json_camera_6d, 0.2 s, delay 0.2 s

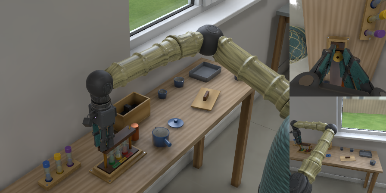R -140 156 1394, 0 85 52, -63 -40 66, 22. Camera 1001, -1 -85 -52
{"arm": {"position": [-0.140, 0.156, 1.394], "rotation": [-0.775, 0.335, -0.536, -0.632, -0.404, 0.662], "gripper": 0.022}}

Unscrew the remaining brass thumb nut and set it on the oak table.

{"arm": {"position": [-0.140, 0.157, 1.395], "rotation": [-0.051, 0.522, -0.851, -0.999, -0.020, 0.047], "gripper": 0.018}}
